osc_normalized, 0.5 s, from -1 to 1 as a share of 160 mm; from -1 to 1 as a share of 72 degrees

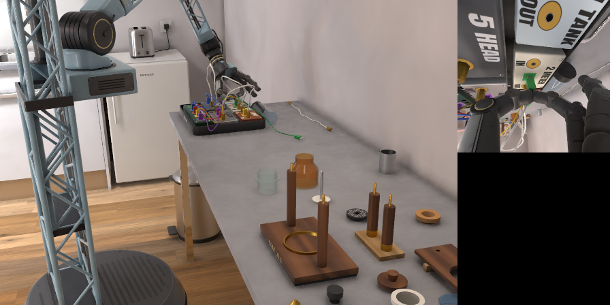R 715 267 87, 16 -62 -77, 98 -1 21, 0, tips 0 -12 158, 30 94 176, 0 6 161, -30 94 176. Base. Camera -250 -1659 599, 41 85 -33, 90 -44 -3

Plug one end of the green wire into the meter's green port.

[-0.006, -0.014, -0.062, 0.000, 0.000, 0.000, 1.00, 0.000, -0.006, 0.003, 0.000, 0.065, -0.026, 0.000, 0.014, 0.007, 0.000, 0.055, -0.027, 0.000, 0.000, 0.000]
